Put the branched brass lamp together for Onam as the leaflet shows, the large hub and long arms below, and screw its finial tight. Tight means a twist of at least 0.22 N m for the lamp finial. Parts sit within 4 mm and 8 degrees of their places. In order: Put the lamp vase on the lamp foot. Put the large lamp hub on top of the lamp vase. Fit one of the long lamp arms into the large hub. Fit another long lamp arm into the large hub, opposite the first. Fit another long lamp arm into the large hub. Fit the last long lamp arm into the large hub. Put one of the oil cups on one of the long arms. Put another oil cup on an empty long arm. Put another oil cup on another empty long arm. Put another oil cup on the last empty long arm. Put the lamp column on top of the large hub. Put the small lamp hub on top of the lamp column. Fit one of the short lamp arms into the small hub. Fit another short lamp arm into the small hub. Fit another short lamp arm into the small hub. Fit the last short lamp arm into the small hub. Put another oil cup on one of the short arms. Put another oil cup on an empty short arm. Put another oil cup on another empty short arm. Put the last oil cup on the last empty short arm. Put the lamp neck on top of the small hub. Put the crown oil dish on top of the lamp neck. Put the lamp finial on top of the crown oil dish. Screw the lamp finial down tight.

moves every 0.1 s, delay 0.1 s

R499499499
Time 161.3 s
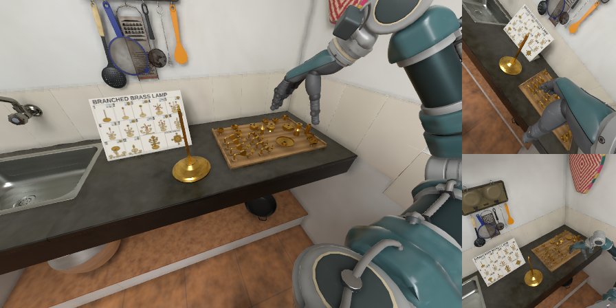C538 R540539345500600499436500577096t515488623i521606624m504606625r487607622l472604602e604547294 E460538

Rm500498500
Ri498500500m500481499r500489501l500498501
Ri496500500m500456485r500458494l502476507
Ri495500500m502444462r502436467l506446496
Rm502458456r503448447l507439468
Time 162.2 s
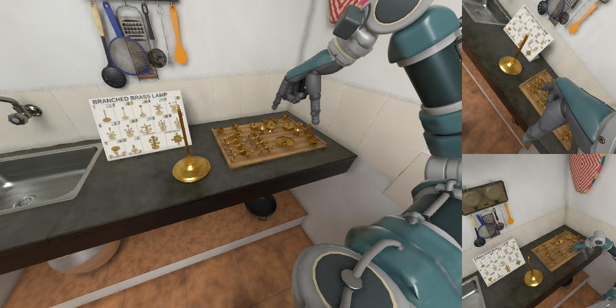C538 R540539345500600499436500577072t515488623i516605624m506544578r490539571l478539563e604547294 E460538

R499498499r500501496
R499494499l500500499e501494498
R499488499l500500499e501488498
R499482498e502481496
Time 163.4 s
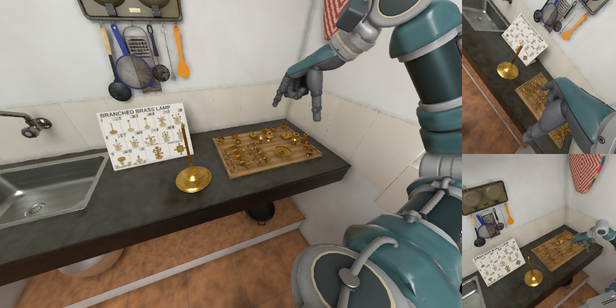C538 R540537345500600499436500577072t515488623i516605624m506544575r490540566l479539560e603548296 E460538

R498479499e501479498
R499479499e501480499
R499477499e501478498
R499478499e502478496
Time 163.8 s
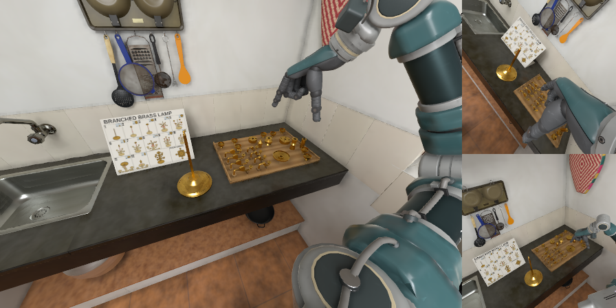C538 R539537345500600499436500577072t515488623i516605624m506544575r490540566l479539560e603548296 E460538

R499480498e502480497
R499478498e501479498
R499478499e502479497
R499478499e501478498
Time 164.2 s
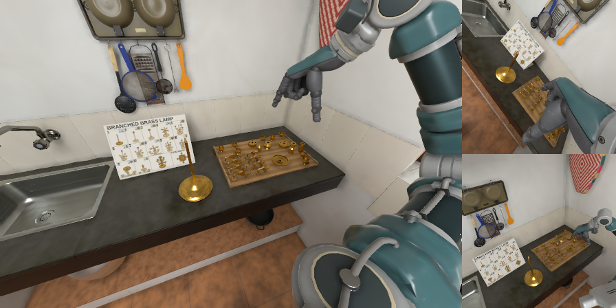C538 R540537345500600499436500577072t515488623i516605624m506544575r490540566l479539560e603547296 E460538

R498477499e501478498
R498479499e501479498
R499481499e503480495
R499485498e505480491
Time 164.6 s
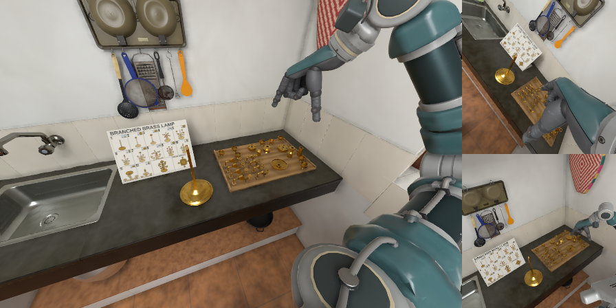C538 R539537345500600499436500577072t515488623i516605624m506544575r490540566l479539560e603547296 E460538

R499491498e504486492
hold
hold
hold
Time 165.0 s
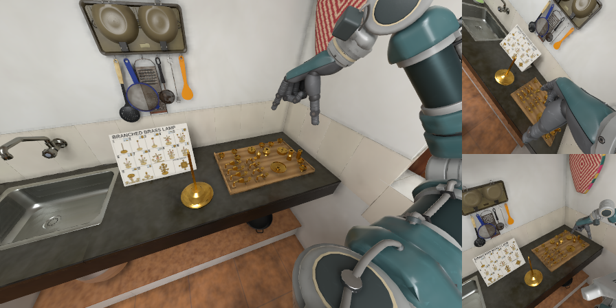C538 R539539345500600499436500577072t515488623i516605624m506544575r490540566l479539560e604547294 E460538

hold
hold
hold
B504497496
B513492490
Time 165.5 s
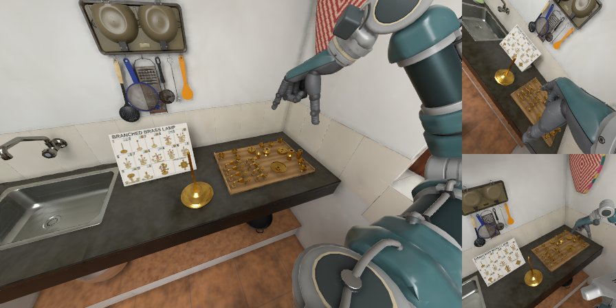C538 R539539345500600499436500577072t515488623i516605624m506544575r490540566l479539560e604547294 E460538

B524485481
B534478473
B542472466
B548467461
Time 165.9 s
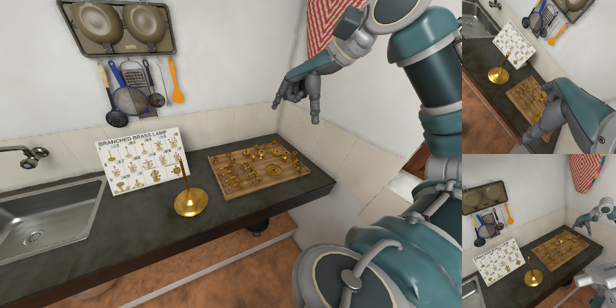C538 R540539345500600499436500577072t515488623i516605624m506544575r490540566l479539560e603547294 E460538

B553464457
B556462454
B557461453
B557461453
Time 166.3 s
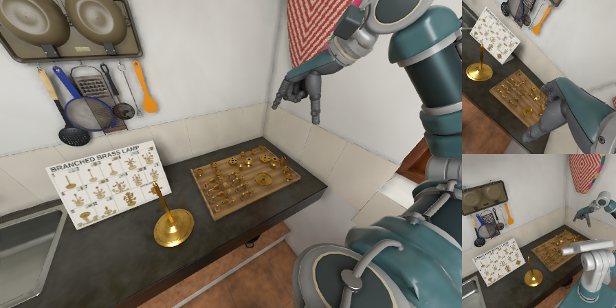C538 R540539345500600499436500577072t515488623i516605624m506544575r490540566l479539560e603547292 E460538

B554463455
B550466459
B544470464
B536476470
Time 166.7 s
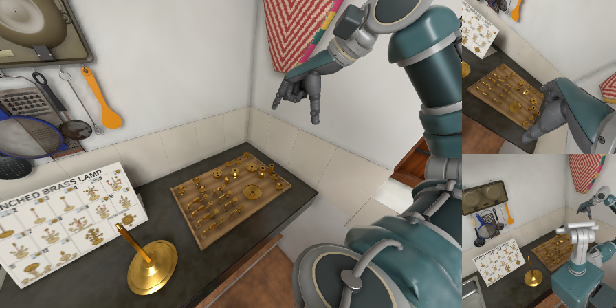C538 R539539344500600499436501577072t515488623i516605624m506544575r490540566l479539560e604547293 E460538

B527482477
B517489486
B508495494
hold
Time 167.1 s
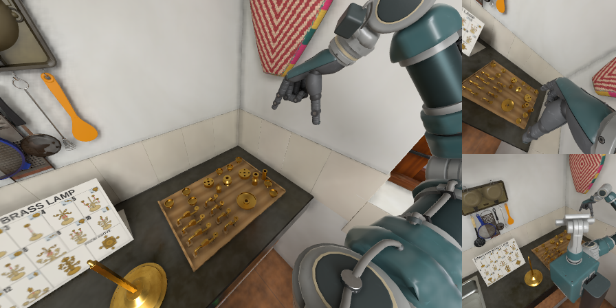C538 R539539344500600499436500577072t515488623i516605624m506544575r490540566l479539560e604547292 E460538

hold
hold
hold
hold
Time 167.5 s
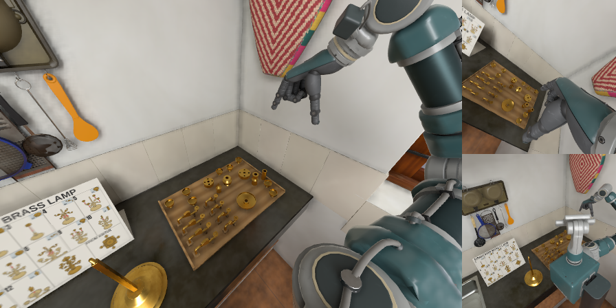C538 R539539345500600499436500577072t515488623i516605624m506544575r490540566l479539560e604547295 E460538

hold
hold
hold
R497505501t500503501i500498501
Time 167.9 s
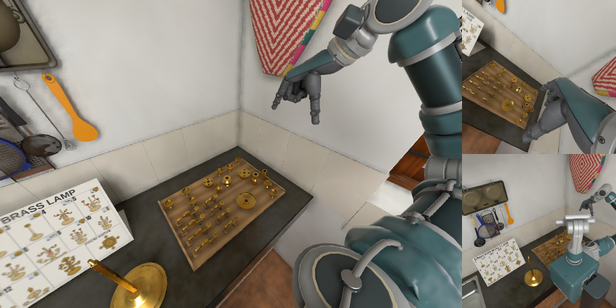C538 R539539345500600499436500577072t515488623i516605624m506544575r490540566l479539560e604547294 E460538

R493513506499500501500t500508501i500492501
R488527513498499502500t500511501i500489501
R483539519497499504500t500512501i500488501
R480549524496499505500t500512500i500488500
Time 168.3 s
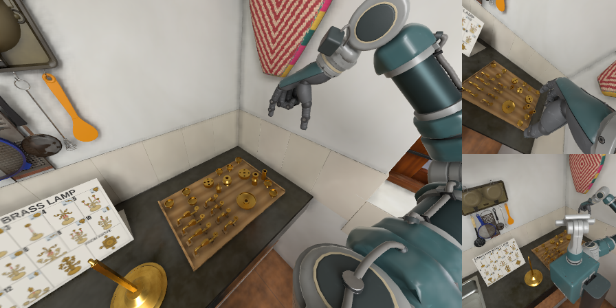C538 R536546348498600497435501576057t515497624i516596625m506544575r490540566l479539560e604548293 E460538

R478553527496499505500t500506500i500494500
R477556528496498506500t500504500i500495500
R476556528496498506500t500503500i500497500m500500499
R476557528495499506500t500510500i500490500m500500498r500500498l500500499
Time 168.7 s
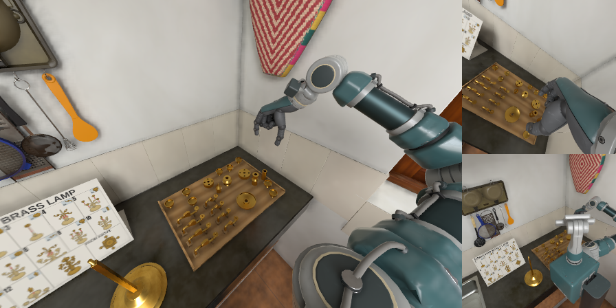C538 R527571361490599490434501575044t515506625i516586625m506544575r490540566l479539560e604549294 E460538

R476557528495499506500t500499500i500499500m500499500r500500499l501500500
R477557528495499507500t499500500
R477556528495498507500t500497500m500500501r500500501l500500501
R477556528495499507500i499502500
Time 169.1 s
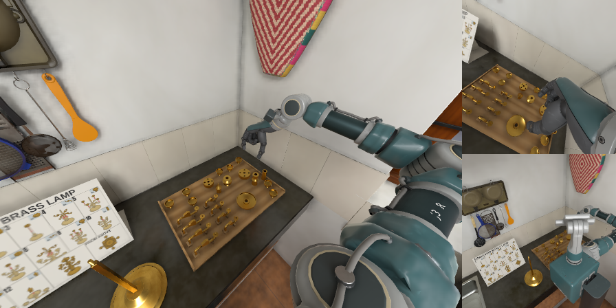C538 R517594372481597482432501573040t515508625i516584625m506543575r490540566l479539559e599552303 E460538

R476557529495499506500
R477557528495499506500
R476557528495498506500
R477556528496499506500
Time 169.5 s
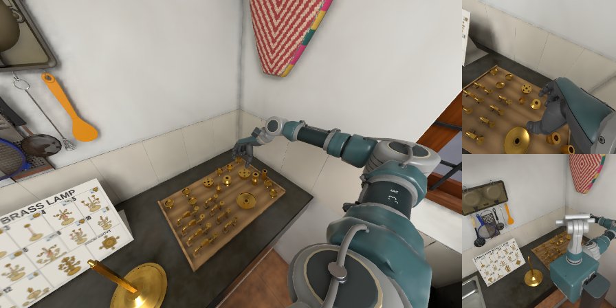C538 R508617384474593474430501572041t515508625i515585625m506544575r490540566l478539560e588560316 E460538

R477555527496499506500
R479552525496499505500
R480548523496499505500e458532522
R483542520497500504500e459530518
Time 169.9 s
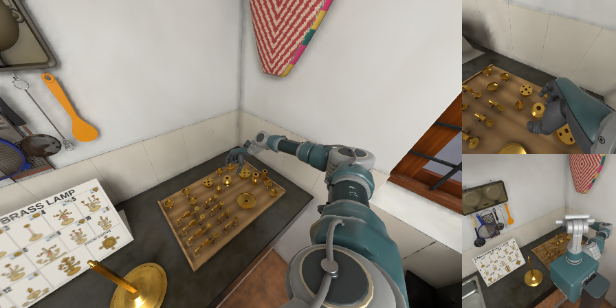C538 R501637393469589468429501570041t515508625i515585625m506544575r490540566l478539560e577570324 E460538

R485535517498500503500e460527515
R488529512499500502500
R491523509499500501500
R495516505
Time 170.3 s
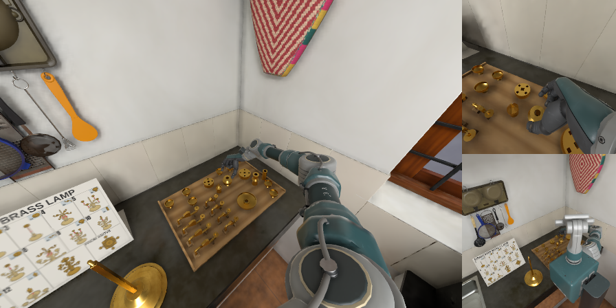C538 R495651400465587465429500570041t515508625i515585625m506544575r490540566l478539560e562580330 E460538

R497511501500500500500
R499505499
R500502498
hold
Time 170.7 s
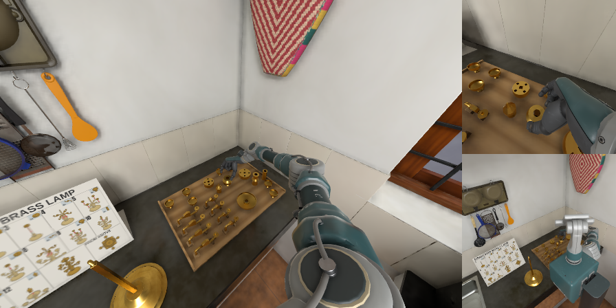C538 R495655401465587464429500570041t515508625i515585625m506544575r490540566l478539560e556584331 E460538

hold
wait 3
R499498496
R499497495
hold
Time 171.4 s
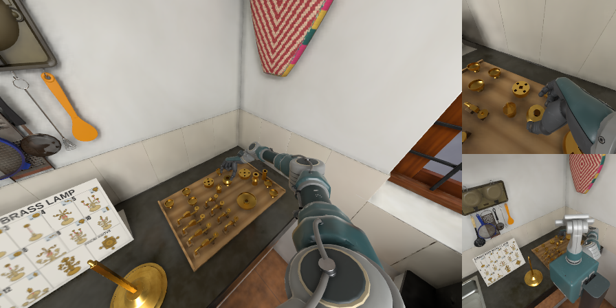C538 R494655401465587464429501570041t515508625i515585625m506544575r490540566l478539560e557584331 E460538

hold
R500499498
hold
R500500498t500502500i501498500
R502505498t500504500i501495500
R505511499501500501500i500495500
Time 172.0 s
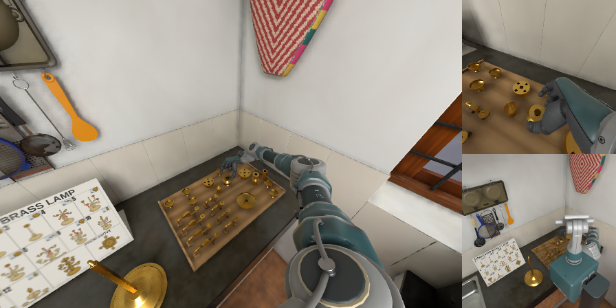C538 R495656401465587464429500570039t515510625i515583625m506544575r490540566l478539560e557585331 E460538

R504515499t500503500i500495500
R502515499t500503500i500495500
R499509498t500503500i500495500
Rt500503500i500495500
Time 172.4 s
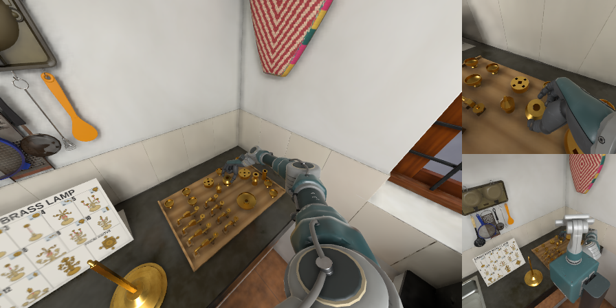C538 R496662401465587465429499570032t515513625i515577625m506544575r490540566l478539560e553588330 E460538

Rt500504500i500495500
Rt500504500i500495500
Rt500504500i500495500
R500498498t500505500i500495500
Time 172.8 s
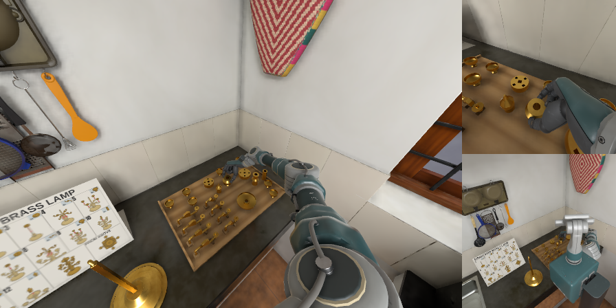C538 R496662401465587465429499570025t515518625i515572626m506544574r490540566l478539560e553588330 E460538

R500497498t500505500i500499500
R500497497t500501500
R500497497t500505499i500493499m500500499r500500499l501500499
Rt500507498i500491498m500500497r500500497l501500497
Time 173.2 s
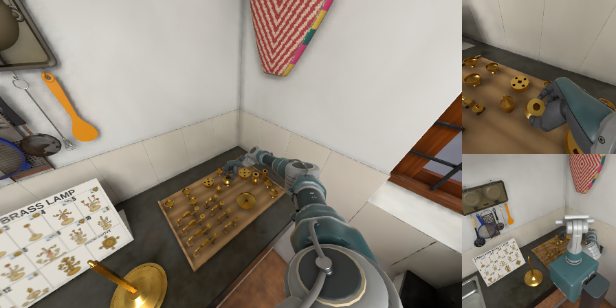C538 R496661401465587465429499570021t515521625i516570626m506544574r490540566l478539560e554588330 E460538

R499497498t500509498i501489498
Rt500510498i501489497m500500497r500500497l501500497
Rt501511498i501489497m500500497r500500497l501501497
Rt502513498i502488497m500500497
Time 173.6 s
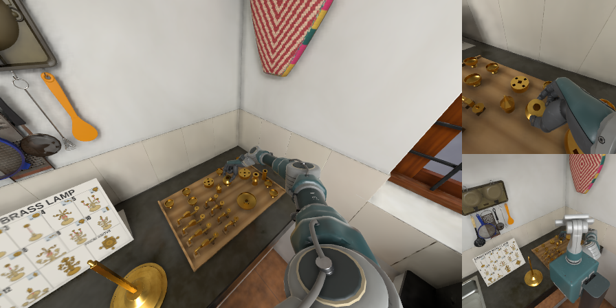C538 R496661401465587465429499570019t514522624i515568625m506544570r490540562l479539556e554588330 E460538

Ri502487497m500500497r500500497l500500498
R500494497t502515497i502486496m500500497r500500497l500500498
R500487497t502516497i502484496m500500497
R499473496t502516496i502483495m500500497r500501498l500501499
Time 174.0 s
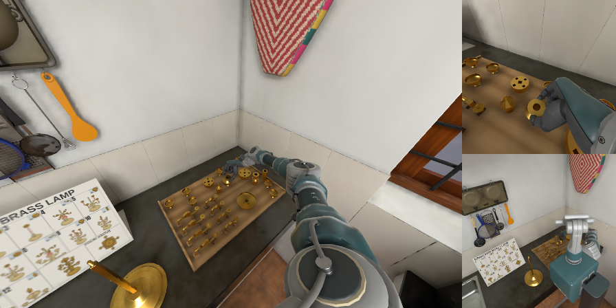C538 R496660400465587465429500570018t515523624i515568625m506544567r490540559l479540553e556587330 E460538

R498456494500499500500t502517496i502482495m500501498l500501499
R495443489500498500500t503518495i503481494m500501498e523470499
R490437481500498500500t503519495i503479494r500501499l500501499e525467498
R484439472500497500500t503520495i503478493l500501499e524470496
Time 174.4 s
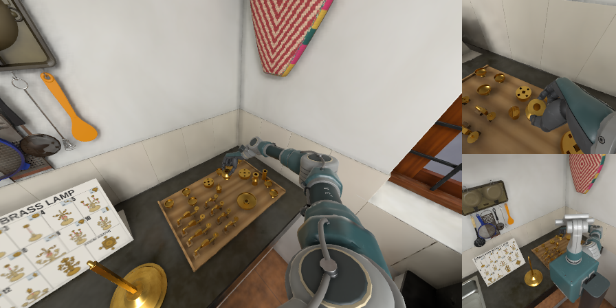C538 R493640397465587464427499569018t514523624i515568625m506545564r490541558l478541552e566576329 E460538

R479445463500497500500
R474451457500497500500m500500499r500501499
R471458451499497500500
R469465448499497500500
